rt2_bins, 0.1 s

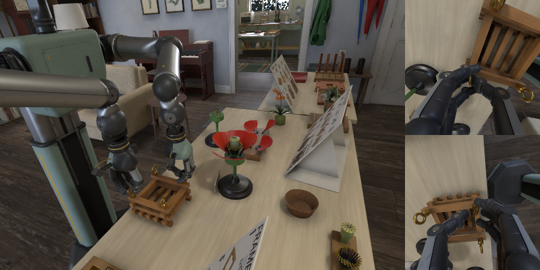R 439 -169 121, 1 1 -100, -99 10 -1, 21, tips 0 -15 145, 23 12 146, 0 23 147, -23 13 146. L 557 -48 106, 0 0 -100, -98 -20 0, 0, tips 0 1 143, 23 5 143, 0 -11 147, -23 7 142. Base. Camera 919 -588 607, -39 79 -48, 91 41 -7

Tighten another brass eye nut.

0 127 128 131 127 127 166 206 128 128 128 128 128 128 128 128 128 128 128 128 128 128 128 128 128 128 255 128 128 128 128 128 128 128 128 128 128 128 128 128 128 128
